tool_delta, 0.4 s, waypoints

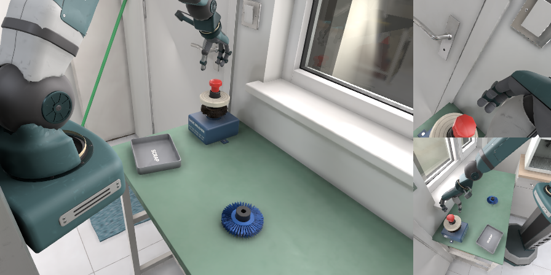R 29 345 976, -15 98 15, 71 0 70, 61, tips 15 9 125, 21 85 126, 4 85 125. Camera 625, 2 55 84, 100 -3 0

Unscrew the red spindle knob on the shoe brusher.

R490526559499500500501t500500500i500500500m500500500
